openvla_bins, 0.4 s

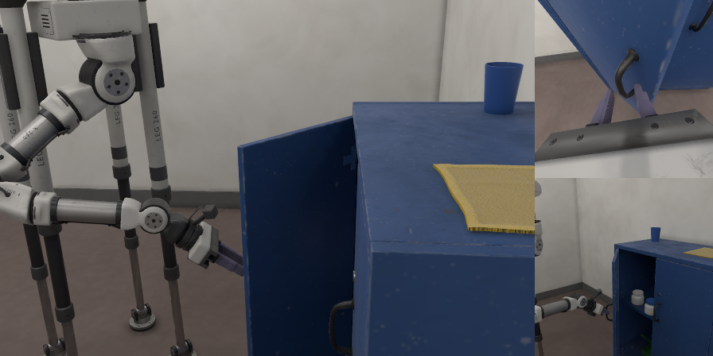R -61 197 1182, 82 52 25, 6 35 -93, 36. Camera 1171, -3 -94 -35

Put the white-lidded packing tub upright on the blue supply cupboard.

103 115 69 128 131 78 83
